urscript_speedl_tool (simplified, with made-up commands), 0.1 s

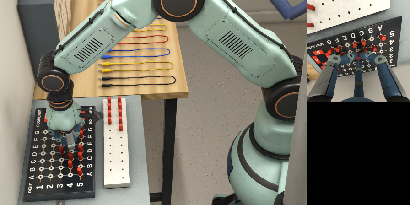R -219 956 780, 1 100 0, -65 1 -76, 4, tips 0 -11 145, 8 5 145, -9 5 145. Base. Camera 1036, 0 72 70, 100 -1 0

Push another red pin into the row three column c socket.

speedl(in_tool([-0.020, 0.077, 0.022, 0.00, 0.00, 0.00]), a=5)
rq_move(232)
set_thumb([0.000, 0.000, 0.000])
set_index([0.000, 0.000, 0.000])
set_middle([0.000, 0.000, 0.000])
set_base([0.000, 0.000, 0.00])
